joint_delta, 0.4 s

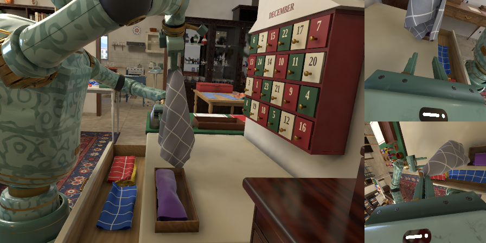R joints 131 34 -90 106 142 -74 91, 488 -9 1112, 9 58 -81, 7 -81 -58, 4. L joints 62 64 -64 105 152 -61 -65, 488 170 868, 0 -91 -42, -100 1 -1, 38. Torso joints 224. Base. Camera 414 -885 1118, 12 97 -21, 99 -11 6

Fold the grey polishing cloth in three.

R500500500500500500500502
